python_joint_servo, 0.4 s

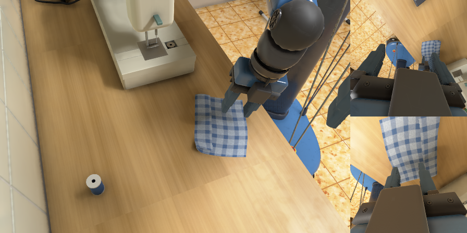R joints -17 6 87 -12 -93 -3, 470 -143 52, 6 -19 -98, 32 -92 20, 41. L joints -20 47 68 0 -115 20, 639 10 309, 0 0 -100, 0 -100 0, 94. Torso joints 845. Camera 862 -135 535, -53 -21 -82, -40 92 3
right.servo_j([-0.299, 0.104, 1.514, -0.205, -1.617, -0.045])
right.gripper.move(0.041)
left.servo_j([-0.352, 0.828, 1.181, 0.000, -2.008, 0.352])
left.gripper.move(0.094)
torso.move(0.845)

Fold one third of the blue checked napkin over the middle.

right.servo_j([-0.234, 0.085, 1.570, -0.035, -1.657, -0.104])
right.gripper.move(0.044)
